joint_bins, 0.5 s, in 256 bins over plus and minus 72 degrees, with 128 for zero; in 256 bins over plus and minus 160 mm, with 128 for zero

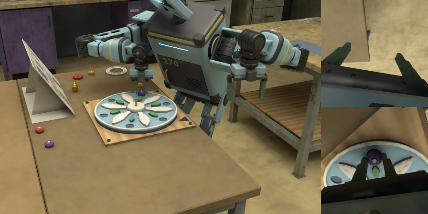R joints 112 29 -86 138 86 -95 71, 305 -89 54, 0 0 -100, -61 79 0, 35. L joints 154 78 -100 98 -79 113 -115, 422 496 243, 0 0 -100, -69 72 0, 110. Torso joints 381. Base. Camera 1612 985 835, -72 -53 -46, -60 80 1

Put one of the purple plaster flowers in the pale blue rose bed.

127 128 126 128 125 129 128 72 128 128 128 128 128 128 128 255 128 128 128 128
